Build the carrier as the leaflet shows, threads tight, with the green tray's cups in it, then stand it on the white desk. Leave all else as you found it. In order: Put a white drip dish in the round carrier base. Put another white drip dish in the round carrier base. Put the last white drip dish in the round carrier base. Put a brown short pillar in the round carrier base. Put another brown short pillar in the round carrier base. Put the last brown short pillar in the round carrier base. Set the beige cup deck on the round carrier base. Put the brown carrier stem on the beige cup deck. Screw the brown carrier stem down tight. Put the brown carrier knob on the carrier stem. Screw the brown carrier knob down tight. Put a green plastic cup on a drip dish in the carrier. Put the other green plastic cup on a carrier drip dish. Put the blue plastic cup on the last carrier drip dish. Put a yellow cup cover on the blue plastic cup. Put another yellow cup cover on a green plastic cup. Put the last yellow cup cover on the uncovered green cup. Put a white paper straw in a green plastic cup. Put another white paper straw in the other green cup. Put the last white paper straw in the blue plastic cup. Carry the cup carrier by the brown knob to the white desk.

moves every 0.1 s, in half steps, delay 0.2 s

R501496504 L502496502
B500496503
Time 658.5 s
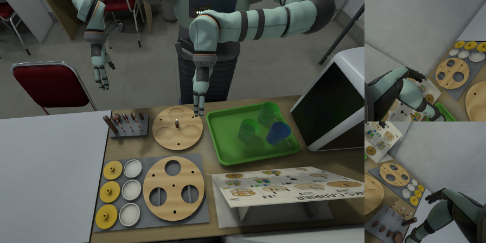C558 R432613364500600500494500400081t513490603i518589604m503590605e398558452 L511613334500600500506500600080t513510603i518411604m503411605e587567369

B500487512
B501475523
B502463533
B503454542
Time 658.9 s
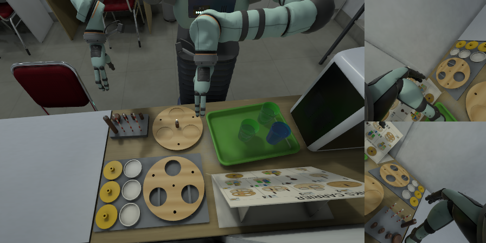C558 R432612360499600500497500400081t513490603i518589604m503590605e392558447 L511613333500600500503500600080t513510603i518411604m503411605e584567371

B503446549
B504441554
B504439556
L504498501 B504439556
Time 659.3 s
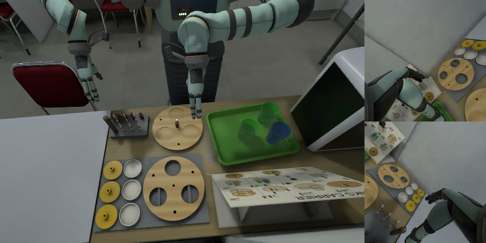C558 R424613349500600500510500400081t513490603i518589604m503590605e379558433 L506613331500600500490500600080t513510603i518411604m503411605e577567377

B504443553
B503449547
B502457539
B502467529
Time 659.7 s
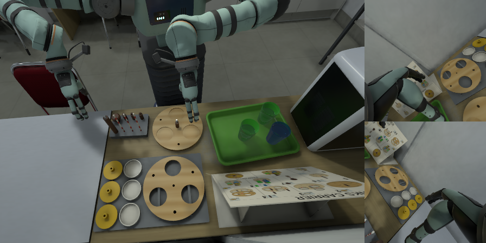C558 R417613330500600500528500404081t513490603i518589604m503590605e356558401 L502613327500600500472500596080t513510603i518411604m503411605e562567387

B501479518
B500491508
hold
hold
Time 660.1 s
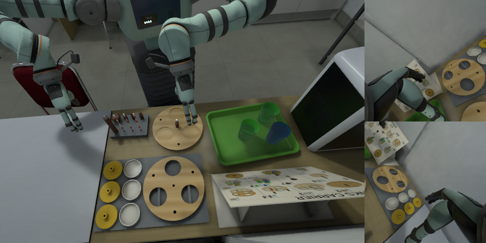C558 R416613323500600500534500406081t513490603i518589604m503590605e351557390 L500613326500600500466500594080t513510603i518411604m503411605e558567389

hold
hold
hold
hold
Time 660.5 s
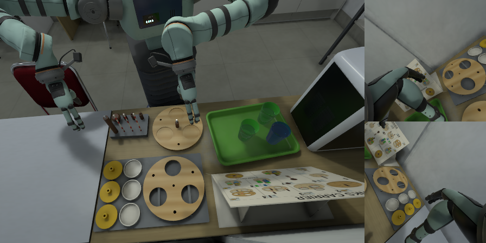C558 R417613323500600500534500406081t513490603i518589604m503590605e350558390 L501613326500600500466500594080t513510603i518411604m503411605e557567389

hold
hold
hold
hold
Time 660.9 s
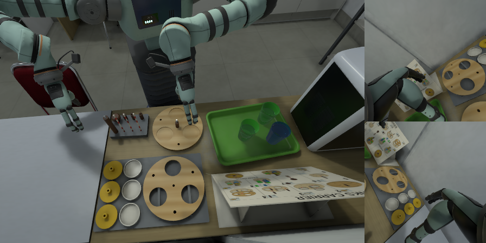C558 R417613323500600500534500406081t513490603i518589604m503590605e350558390 L501613326500600500466500594080t513510603i518411604m503411605e557567389

L503502505502502500500
L514512512508510503500
L529526523515520508500
L545540535521530511500e560556529
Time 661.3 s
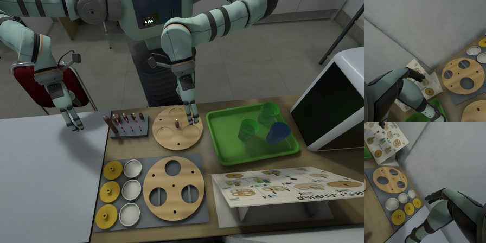C558 R417613323500600500534500406081t513490603i518589604m503590605e350558390 L501614327500600502468498595080t513510603i518411604m503411605e557567389

L560548546520540515500e574572544
L573552554518546517500e584576561
L581552563511550518500e587576580
L588550572502552516500e586572600
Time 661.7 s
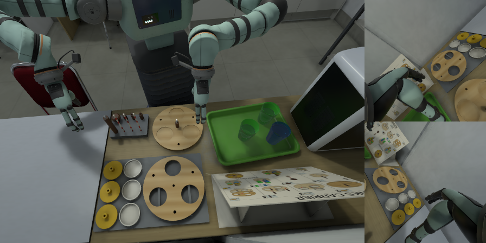C558 R417613323500600500534500406081t513490603i518589604m503590605e351558390 L514625337492598519499481598080t513510603i518411604m503411605e575582400

L591546577492552513500e578564613
L591540579487550508500e567548619
L587534578482546501500e553534617
L576526572478540497500e540520609
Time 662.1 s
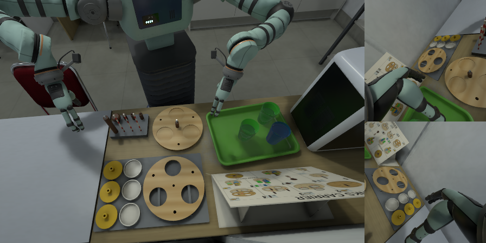C558 R417613323500600500534500406081t513490603i518589604m503590605e350558390 L534635353491598517538488591080t513510603i518411604m503411605e593596424

L561518564479534493500e528508593
L546512554483528491500e519500574
L531506537489520492500
L517502521495512495500
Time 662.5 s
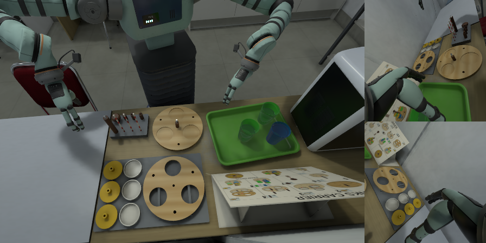C558 R417613323500600500534500406081t513490603i518589604m503590605e351557390 L548640366498600503561499579080t513510603i518411604m503411605e600598446

L507500509
hold
hold
hold
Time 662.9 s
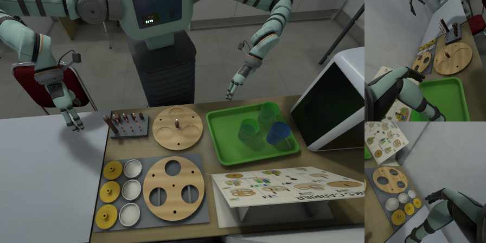C558 R417613323500600500534500406081t513490603i518589604m503590605e351557390 L551641368500600500565500576080t513510603i518411604m503411605e601597449

hold
L500496502
L500494502
L499494504
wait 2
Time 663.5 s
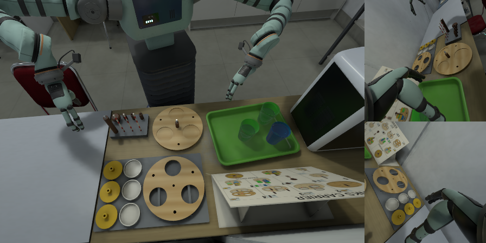C558 R417613323500600500534500406081t513490603i518589604m503590605e351557390 L551640369500600500565500576080t513510603i518411604m503411605e601597449

hold
R499498504500502498500
R505500507505504491500
R510504512513510482500e498506500
R518506515520516473500e498508498
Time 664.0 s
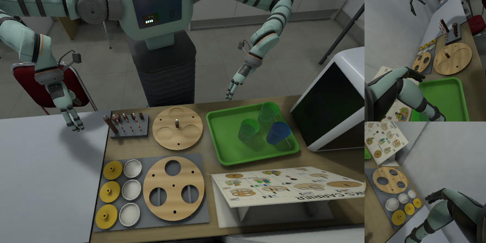C558 R418613323503600502532501405081t513490603i518589604m503590605e350558390 L551640369500600500565500576080t513510603i518411604m503411605e601597449

R528506518526522463500e497518495
R535504520533528455500e497518495
R542500519543534446500e497522493
R548494515550540437500e497528491
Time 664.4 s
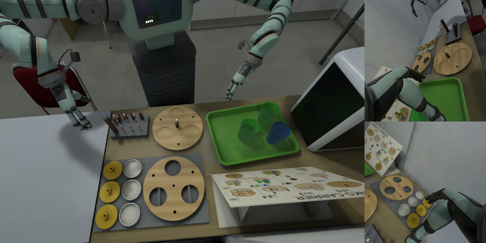C558 R425615327531593519518513403081t513490603i518589604m503590605e350561389 L550640369500600500565500576080t513510603i518411604m503411605e601597449

R551486508557546432500e498532490
R553476500566552427500e502534484
R550466487574556424500e500536486
R545462472583560424500e503538482 L500496502
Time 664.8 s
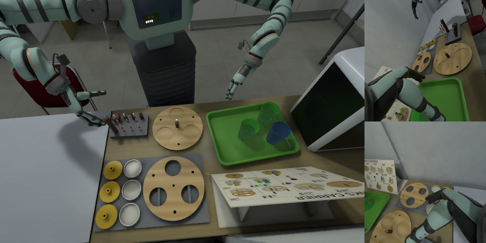C558 R438611329580551531501551414081t513490603i518589604m503590605e349567387 L550640369500600500565500576080t513510603i518411604m503411605e601597449

R537464457591564421500e507538479
R525470443599564420500e510538475
R513482431607564423500e512538476
R504500422612566426500e516536472
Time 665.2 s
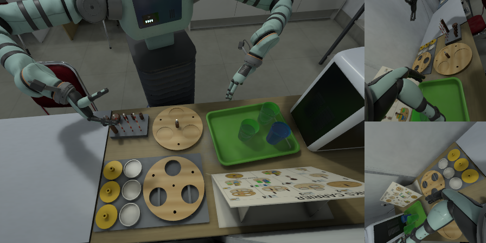C558 R447602318598482497516592464081t513490603i518589604m503590605e351575383 L550640369500600500565500576080t513510603i518411604m503411605e601597449

R494522418616566427500e521534469
R490548422620564431500e521532471
R487572429623562436500e525528467
R488592444622562442500e529526466
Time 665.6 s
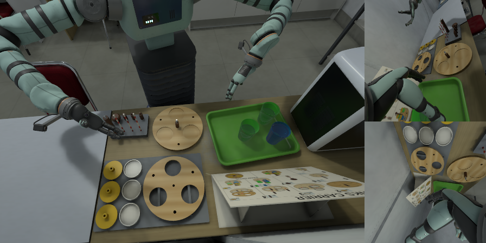C558 R445606298562470428564573525081t513490603i518589604m503590605e355582376 L550640369500600500565500576080t513510603i518411604m503411605e601597449

R490608462619562447500e532520464
R493614481616562453500
R496616497611560460500
R500606514604558467500
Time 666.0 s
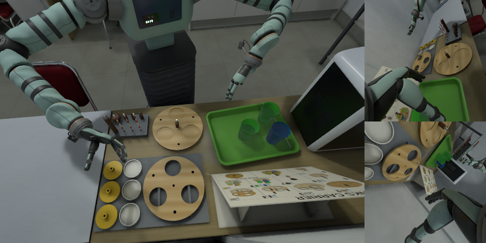C558 R441632287520534408597509524081t513490603i518589604m503590605e362587369 L550640369500600500565500576080t513510603i518411604m503411605e601597449

R502594527595556474500
R503578533584552480500
R505564535575548485500
R505550535564542490500
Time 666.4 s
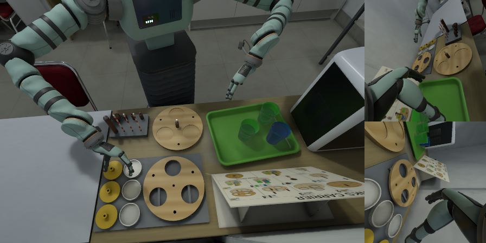C558 R441654291503583444598486483081t513490603i518589604m503590605e367587363 L550640369500600500565500576080t513510603i518411604m503411605e601597449

R505536533554536492500e525496482
R504526529541530494500e523494483
R503516523531524497500e518496487
R502510516520516499500
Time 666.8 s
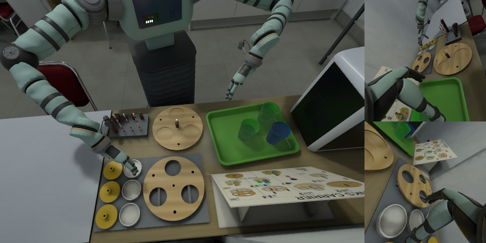C558 R442666300500599490585495447081t513490603i518589604m503590605e374587358 L550640369500600500565500576080t513510603i518411604m503411605e601597449

R501502508510508500500
hold
hold
hold
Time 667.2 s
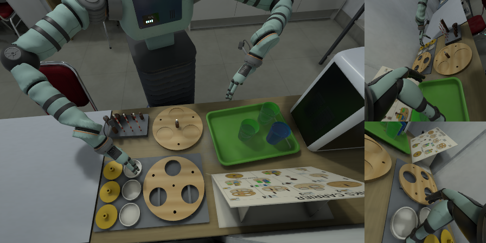C558 R442668303500600500580500440081t513490603i518589604m503590605e375587357 L550640369500600500565500576080t513510603i518411604m503411605e601597449

hold
R499496504
hold
R499496504
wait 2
R500512502
R500528502
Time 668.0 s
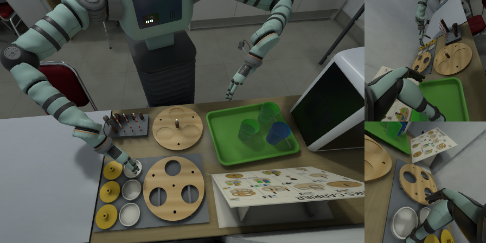C558 R442668303500600500580500440081t513490603i518589604m503590605e375586357 L550640369500600500565500576080t513510603i518411604m503411605e601597449

R500536502
R500538502500500500500
R500538502
R500536502
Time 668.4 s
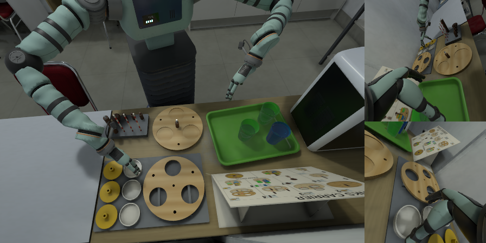C558 R442675303500600500580500440081t513490603i518589604m503590605e377592357 L550640369500600500565500576080t513510603i518411604m503411605e601597449

R500534502
R500528502500500500500t500502501i500498501m500497500
R500518502t500505501i500495501m500495500
Rt500504501m500495500
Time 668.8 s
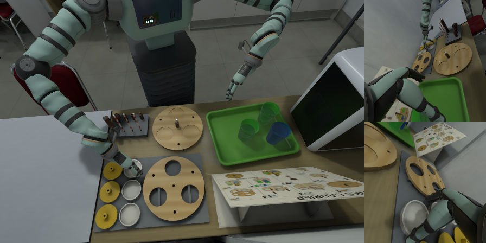C558 R442683303500600500580500440081t513490603i518589604m503590605e380597357 L550640369500600500565500576080t513510603i518411604m503411605e601597449

R500498502t500506500i500495500m500495500
Rt500506500i500495500m500495500
Rt500503500i500497500m500495500
Ri500499500m500499500
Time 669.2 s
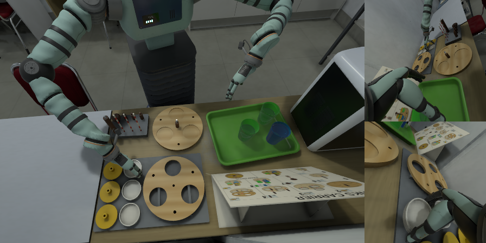C558 R442685303500600500580500440075t513496604i518583605m503583605e380598357 L550640369500600500565500576080t513510603i518411604m503411605e601597450

Rt500508501i500496501m500499500
Rt500514501i500492501m500497500
Rt500517501i500490501m500495500
R501492504i499489501
R505476509t500516501i499488501m500494500
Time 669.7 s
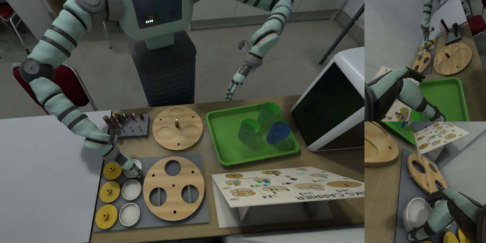C558 R442685303500600500580500440072t513498604i518582605m503582605e380598357 L550640369500600500565500576080t513510603i518411604m503411605e601597449

R509456518
R522444542i500489501
R535444564
R543448575500502500500
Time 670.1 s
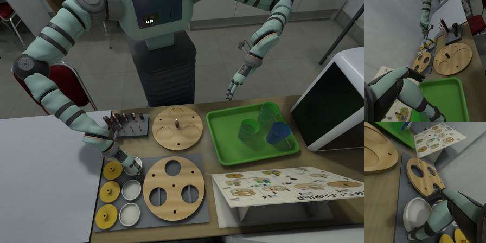C558 R445677307500600500580500440071t513498604i518581605m503582605e377593357 L550640369500600500565500576080t513510603i518411604m503411605e601597450

R548456580
R550464583
R552470583502502498500
R552476583
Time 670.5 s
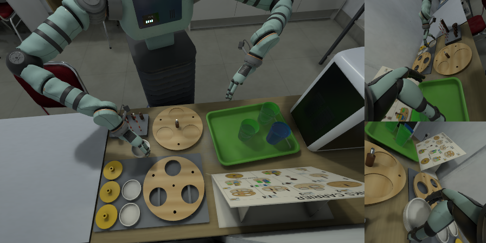C558 R454668322500600500580500439071t513498604i518581605m503582605e373592360 L550640369500600500565500576080t513510603i518411604m503411605e601597450

R552482585
R554484585500502500500
R553486587e540536488
R554490585
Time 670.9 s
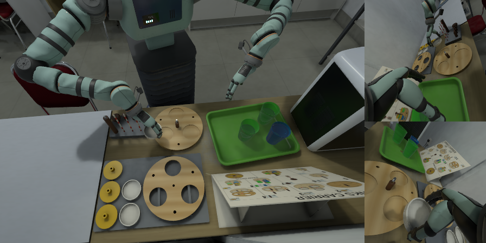C558 R465664340500600500579500438071t512497604i518581605m503582605e375597360 L550640369500600500565500576080t513510603i518411604m503411605e601597449

R554496585t502517501i499489501
R554506583502502500500
R555518579
R546538568
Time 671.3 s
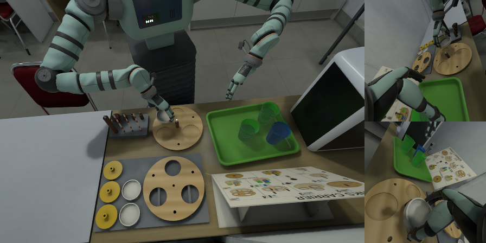C558 R478663359500600500578500437071t513497604i518581605m503581605e385607358 L551640369500600500565500576080t513510603i518411604m503411605e601597449

R535556550e547558521
R518556529e528540518
R504544513e510524516
R499524504500502500500e503510509
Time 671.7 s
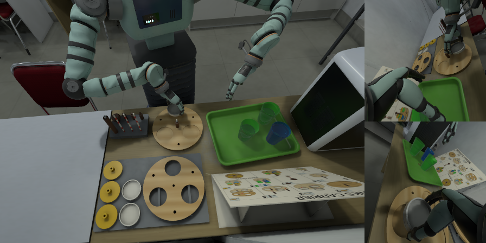C558 R487675372500600501577501437071t514497604i518581605m503581605e399623362 L551640369500600500565500576080t513510603i518411604m503411605e601597449

hold
Rt500517501
hold
hold
hold
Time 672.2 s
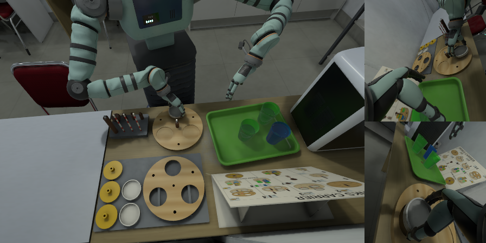C558 R488678372500600501577501436071t513497604i518581605m503581605e399625363 L551640369500600500565500576080t513510603i518411604m503411605e601597449

hold
R498496500
hold
R498498500
hold
Rt499517501m501495500
R498504502
R498516502498500498500
R498522502
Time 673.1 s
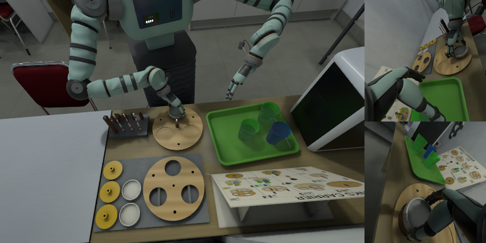C558 R488678372500600501577501436071t513497604i518581605m503581605e399624363 L551640369500600500565500576080t513510603i518411604m503411605e601597449

R498522502
R498516502
hold
hold
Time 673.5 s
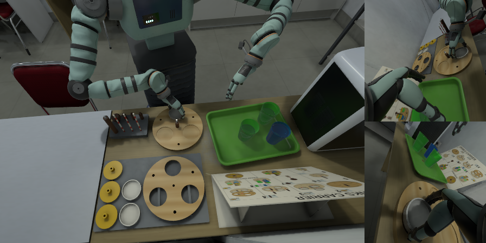C558 R487683372500600500577500436071t512497604i518581605m504581605e398626365 L551640369500600500565500576080t513510603i518411604m503411605e601597449

Rt501512501i499492501m500496500
R498496500t500504500i500497500m500499500
Rt500499500i500501500m500501500
Rt500499500i500501500m500501500
Rt500498500i500502500m500502500
